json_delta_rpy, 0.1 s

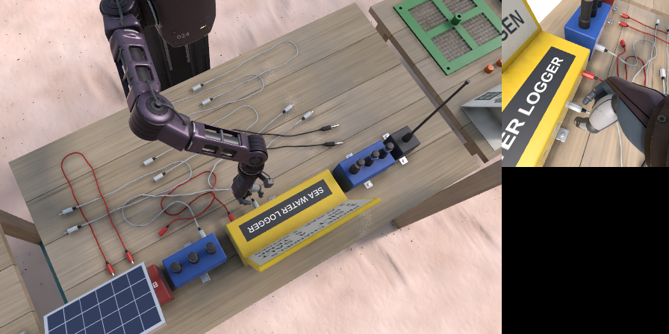R 602 -59 65, 39 37 -84, -6 -91 -42, 15, tips 11 21 104, 12 61 105, 6 37 58, -9 34 52, -18 34 47. Base. Camera 815 -268 1231, -25 20 -95, 49 87 6

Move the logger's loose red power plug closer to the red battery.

{"arm": {"position": {"x": -10.2, "y": 0.1, "z": 8.2}}}
